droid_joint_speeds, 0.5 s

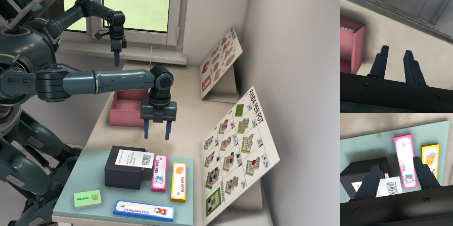R joints 119 45 -122 71 -67 87 -65, 545 -353 915, 0 1 -100, 100 -9 0, 58. L joints 118 56 -103 117 -72 92 -120, 389 226 927, 1 1 -100, 0 100 1, 28. Torso joints 257. Base. Camera 460 -1249 1534, 12 85 -51, 99 -9 8

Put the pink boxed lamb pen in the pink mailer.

[-0.01, 0.00, 0.00, -0.01, 0.00, 0.00, -0.01, 0.48, 0.00, -0.01, 0.00, -0.01, 0.00, 0.00, 0.00, 0.75, 0.000, 0.023, -0.034, 0.040]
